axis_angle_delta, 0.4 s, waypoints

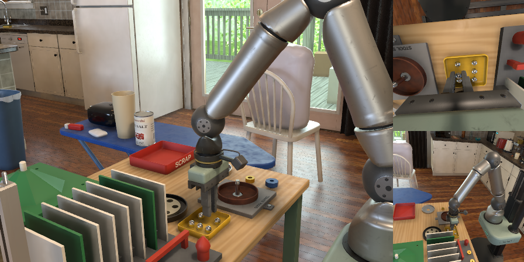R 423 76 39, 0 0 -100, -1 100 0, 15. Base. Camera -58 817 533, 54 -78 -32, -83 -56 -2

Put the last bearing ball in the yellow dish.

position: 0.0 0.0 -1.7; rotation: 0.32 -0.46 -0.83 0.3; gripper: 1.2
base: 0.0 0.0 0.0
